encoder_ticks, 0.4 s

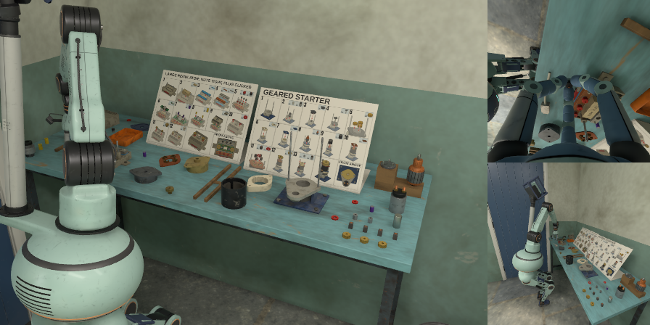R joints -50 20 111 -12 43 66, 273 344 59, -1 0 -100, 99 -14 -1, 8, tips 0 -11 146, 10 6 147, -11 6 146. Torso joints 181. Base. Camera -882 -841 783, 81 38 -44, 43 -90 1
1482,2277,3308,1914,2537,2802,8,0,-11,146,10,6,147,-11,6,146,181,0,0,2048

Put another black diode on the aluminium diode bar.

1483,2274,3310,1915,2537,2800,0,0,-3,142,1,1,141,0,0,140,181,16,49,2049
